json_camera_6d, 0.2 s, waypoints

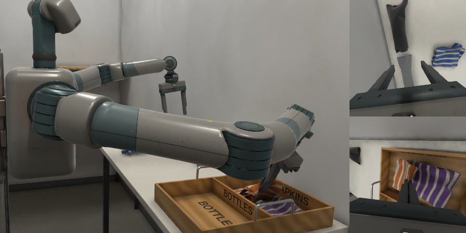R 284 218 1064, -22 81 55, 34 59 -73, 3. L 4 -11 1699, 11 97 22, -91 19 -37, 93. Base. Camera 445, 4 -99 -16
{"right": {"position": [0.284, 0.218, 1.064], "rotation": [0.914, -0.030, 0.405, 0.343, 0.588, -0.732], "gripper": 0.003}, "left": {"position": [0.004, -0.011, 1.699], "rotation": [0.398, 0.163, -0.903, -0.910, 0.191, -0.367], "gripper": 0.093}, "base": [0.000, 0.000, 0.000]}

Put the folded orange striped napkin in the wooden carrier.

{"right": {"position": [0.286, 0.223, 1.060], "rotation": [0.914, -0.024, 0.405, 0.335, 0.609, -0.719], "gripper": 0.000}, "left": {"position": [0.004, -0.012, 1.699], "rotation": [0.398, 0.163, -0.903, -0.910, 0.192, -0.367], "gripper": 0.093}, "base": [0.000, 0.000, -0.001]}
